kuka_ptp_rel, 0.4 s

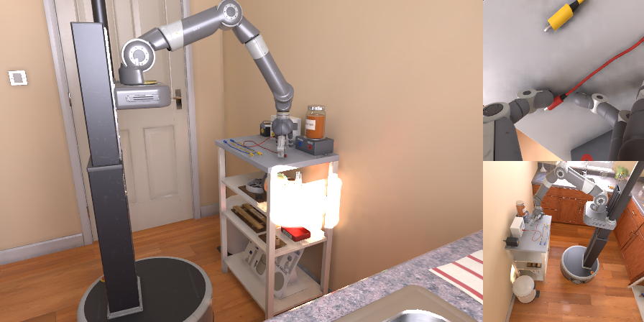R joints -1 61 -8 89 9 36 -85, 655 -42 864, 2 3 -100, 54 84 4, 30, tips 0 -27 157, 30 123 158, 0 26 160, -30 125 157. Torso joints 918. Base. Camera -11 -1358 1292, 32 90 -30, 94 -34 -1

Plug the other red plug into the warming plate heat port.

PTP_REL {A1 0.01, A2 -0.04, A3 0.01, A4 0.05, A5 0.01, A6 -0.02, A7 -0.01}
GRIP(16.1)
SET_thumb({thumb_x 0.0, thumb_y 6.6, thumb_z -0.7})
SET_index({index_x 0.0, index_y -1.7, index_z 1.6})
SET_middle({middle_x 0.0, middle_y -7.4, middle_z 0.1})
